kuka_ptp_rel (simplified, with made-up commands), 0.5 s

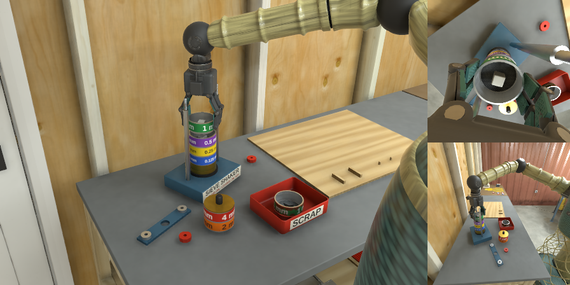R joints 113 17 60 75 -62 -75 -90, 880 -23 210, 0 0 -100, -67 -74 1, 77. Torso joints 638. Camera -89 432 718, 78 -40 -48, -46 -89 0

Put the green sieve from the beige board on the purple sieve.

PTP_REL {A1 -0.22, A2 -0.03, A3 -0.17, A4 -0.05, A5 -0.07, A6 0.26, A7 -0.05}
GRIP(69.3)
